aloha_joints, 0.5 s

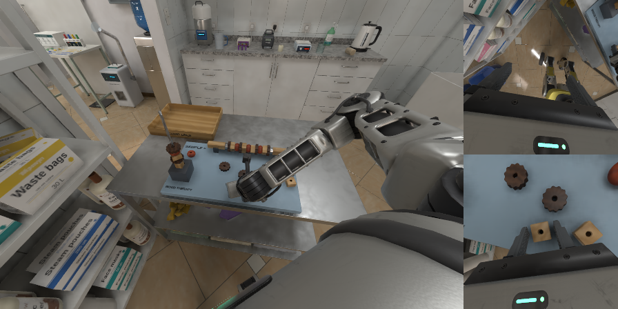R joints 73 47 -120 125 -159 74 112, 377 -197 42, 52 -11 -85, -19 -98 1, 50. L joints -6 124 35 120 133 -93 44, 299 271 421, 0 0 -100, 0 -100 0, 110. Torso joints 451. Head -26 47. Camera 112 -35 545, 62 -30 -73, -44 -90 0
[-0.097, 2.172, 0.613, 2.101, 2.326, -1.626, 0.774, 1.00, 1.280, 0.826, -2.095, 2.186, -2.778, 1.299, 1.958, 0.45, 0.451, -0.456, 0.812]

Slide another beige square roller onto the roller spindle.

[-0.097, 2.172, 0.613, 2.100, 2.326, -1.626, 0.773, 1.00, 1.279, 0.830, -2.094, 2.185, -2.783, 1.292, 1.959, 0.22, 0.451, -0.455, 0.812]
